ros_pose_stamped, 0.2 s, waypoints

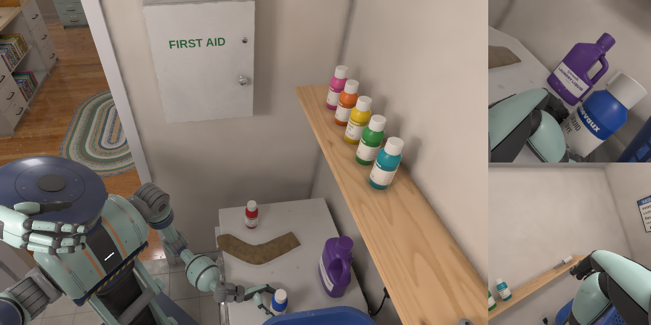R 276 -45 1645, 31 82 -48, 95 -21 24, 96, tips 15 -12 123, 21 106 124, 4 106 125, -13 107 122. L 562 332 904, 97 -5 -25, -5 -100 0, 51, tips 14 -12 125, 20 -78 125, 3 -79 125, -13 -77 121. Camera 773 -145 2161, -44 57 -70, 80 61 0
right_pose: {position: {x: 0.2763, y: -0.0453, z: 1.6446}, orientation: {x: -0.631, y: -0.585, z: -0.455, w: 0.229}}
right_gripper: {position: 0.0960}
right_thumb: {thumb_x: 0.0149, thumb_y: -0.0120, thumb_z: 0.1231}
right_index: {index_x: 0.0211, index_y: 0.1056, index_z: 0.1242}
right_middle: {middle_x: 0.0039, middle_y: 0.1063, middle_z: 0.1253}
right_ring: {ring_x: -0.0126, ring_y: 0.1067, ring_z: 0.1216}
left_pose: {position: {x: 0.5622, y: 0.3325, z: 0.9036}, orientation: {x: 0.791, y: -0.021, z: 0.611, w: 0.016}}
left_gripper: {position: 0.0509}
left_thumb: {thumb_x: 0.0143, thumb_y: -0.0124, thumb_z: 0.1246}
left_index: {index_x: 0.0201, index_y: -0.0777, index_z: 0.1252}
left_middle: {middle_x: 0.0035, middle_y: -0.0790, middle_z: 0.1252}
left_ring: {ring_x: -0.0130, ring_y: -0.0770, ring_z: 0.1214}

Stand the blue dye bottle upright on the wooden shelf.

right_pose: {position: {x: 0.2752, y: -0.0459, z: 1.6448}, orientation: {x: -0.630, y: -0.585, z: -0.456, w: 0.229}}
left_pose: {position: {x: 0.5631, y: 0.3365, z: 0.9435}, orientation: {x: 0.790, y: -0.022, z: 0.613, w: 0.016}}
left_gripper: {position: 0.0361}
left_thumb: {thumb_x: 0.0171, thumb_y: -0.0453, thumb_z: 0.1173}
left_index: {index_x: 0.0200, index_y: -0.0597, index_z: 0.1219}
left_middle: {middle_x: 0.0040, middle_y: -0.0692, middle_z: 0.1233}
left_ring: {ring_x: -0.0125, ring_y: -0.0731, ring_z: 0.1207}
